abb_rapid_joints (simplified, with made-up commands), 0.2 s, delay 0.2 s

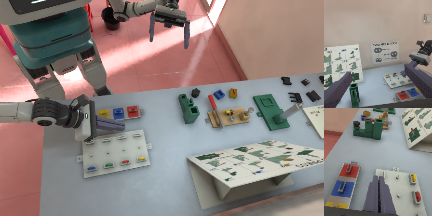R joints 72 40 -90 100 -103 31 -4, 533 7 860, 34 69 -64, 90 -43 1, 2. L joints -17 21 49 128 -75 73 -45, 398 318 1025, 76 -64 -7, -64 -76 7, 128. Torso joints 326. Base. Camera 799 -139 1538, -31 41 -86, 61 77 15
T_ROB_R: MoveAbsJ [72.4,39.6,-90.0,100.4,-102.6,31.1,-4.2], v10, fine, tool0;
T_ROB_R: g_MoveTo 1.8;
T_ROB_L: MoveAbsJ [-16.8,21.4,49.4,127.6,-74.6,73.1,-44.9], v10, fine, tool0;
T_ROB_L: g_MoveTo 128.0;
Set_torso [326.0];
Set_base [0.0,0.0,0.0];

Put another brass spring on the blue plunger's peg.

T_ROB_R: MoveAbsJ [67.6,39.6,-89.5,114.1,-126.3,35.6,19.3], v300, fine, tool0;
T_ROB_R: g_MoveTo 2.8;
T_ROB_L: MoveAbsJ [-16.9,21.3,49.2,127.5,-74.7,73.1,-45.1], v10, fine, tool0;
Set_torso [327.6];
Set_base [-0.1,0.0,0.0];
